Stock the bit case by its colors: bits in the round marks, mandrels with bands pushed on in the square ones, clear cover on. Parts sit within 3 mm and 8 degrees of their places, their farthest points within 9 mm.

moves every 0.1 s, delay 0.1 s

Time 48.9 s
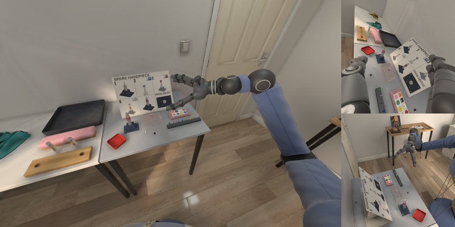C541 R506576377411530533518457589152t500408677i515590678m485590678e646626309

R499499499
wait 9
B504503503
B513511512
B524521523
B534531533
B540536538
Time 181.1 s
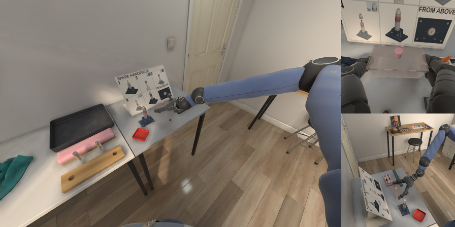C541 R492634425449557564578500563122t500426677i515571678m485571678e633541343

R534479532500501500500e517489487
R536482534
R536484536
R537487536
R537489535500501500500
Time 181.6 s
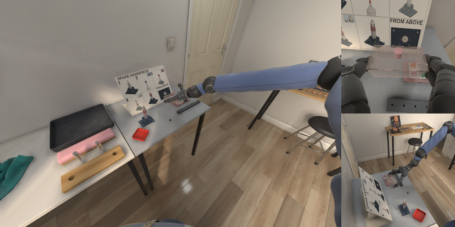C541 R510625443449558564578500562122t500426677i515571678m485571678e642536336

R536492534
R532497531e506503496
R523506523501501500500e501505500
R512515512e500512502
R504521503
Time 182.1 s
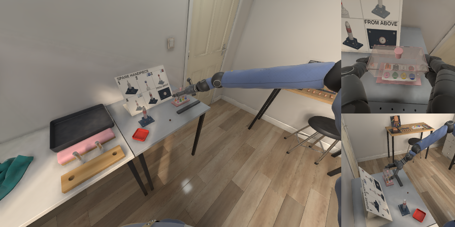C541 R527625458450557565579500561122t500426677i515571678m485571678e646536333

R500519500
R499513499
hold
hold
hold
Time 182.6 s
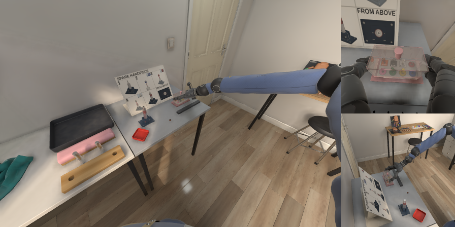C541 R527633458450557565579500561122t500426677i515571678m485571678e645542334

hold
R499499499
R500501499
R501503499500501499500
R501504499
R500503499
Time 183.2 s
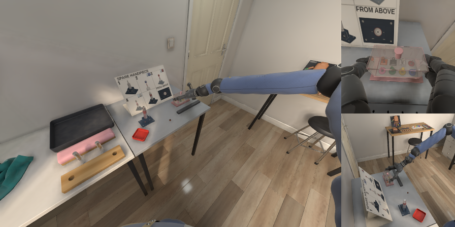C541 R528634458451558565580499560122t500426677i515571678m485571678e645542334

R499504499
R499504500
R499504499
R499504499
R499504499
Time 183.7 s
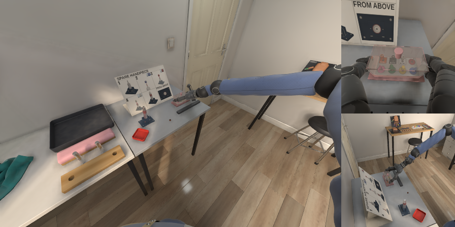C541 R528637458451558566580499560122t500426677i515571678m485571678e645543335

R499504499
hold
R499499499
hold
hold
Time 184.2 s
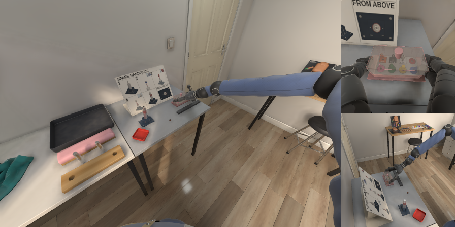C541 R528638458451558566580499560122t500426677i515571678m485571678e645544335

hold
R499499499
hold
Rt500507501i500492501
Rt500503501i500496501m500497501
Rt500499500i500501500m500501500
R499498499t500498500i500502500m500502500
Rt500497500i500503500m500503500
Rt500496500i500504500m500504500
Rt500492500i500509500m500509500
Rt500489500i500512500m500512500
Ri500510500m500510500
hold
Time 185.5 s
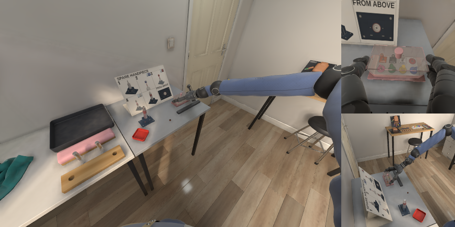C541 R528638458451558565580499560148t500414676i515584678m485584678e645544335

hold
hold
hold
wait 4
R500492498
R501483497
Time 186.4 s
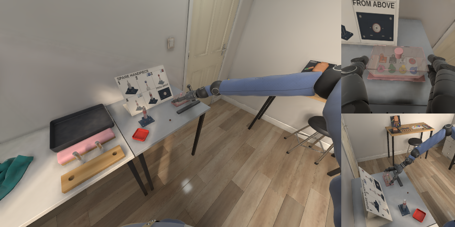C541 R528638458451558565580499560152t500411676i515587678m485587678e645544335

R503470494
R506461489
R510460486
R511465484
R510472485
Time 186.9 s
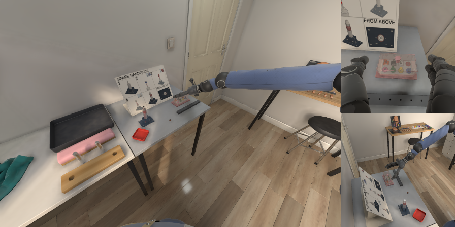C541 R532622454451557566580499560152t500411676i515587678m485587678e650536330

R507478487
R505487492e506494493
Re502496497
R499498499
hold
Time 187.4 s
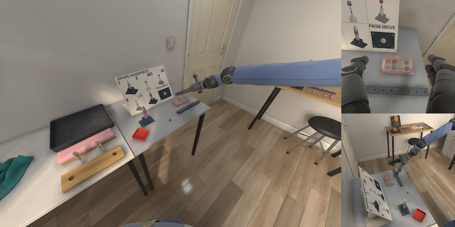C541 R535614449451557566580499560152t500411676i515587678m485587678e655531324

hold
hold
hold
hold
hold
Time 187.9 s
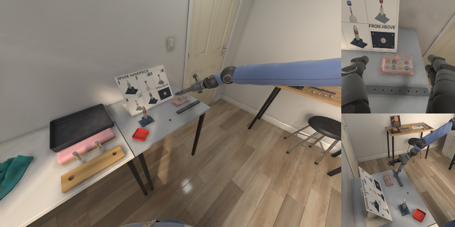C541 R535614449451558565580499560152t500411676i515587678m485587678e655530324

hold
hold
hold
hold
hold
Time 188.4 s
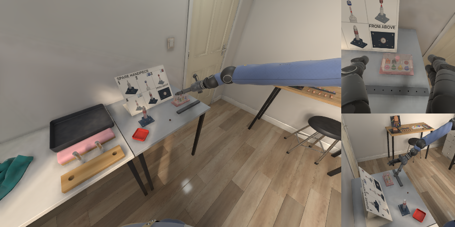C541 R535614449451558565580499560152t500411676i515587678m485587678e655530324

done
